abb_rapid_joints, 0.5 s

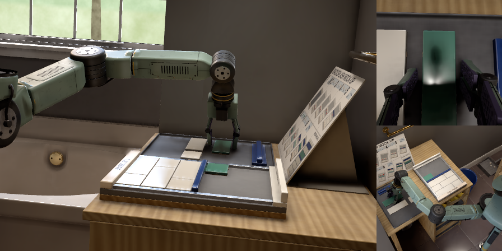R joints -54 106 92 74 98 89 -89, 852 267 32, 19 38 -91, 93 -35 4, 61. Torso joints 571. Base. Camera 378 -1171 360, 24 95 -19, 97 -23 7
MoveAbsJ [-54.4,106.5,92.5,73.9,98.4,89.2,-88.8], vmax, fine, tool0;
g_MoveTo 61.0;
Set_torso [571.1];
Set_base [0.0,0.0,0.0];

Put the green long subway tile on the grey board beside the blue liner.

MoveAbsJ [-54.3,106.3,92.7,74.0,98.5,89.1,-89.0], vmax, fine, tool0;
g_MoveTo 43.0;
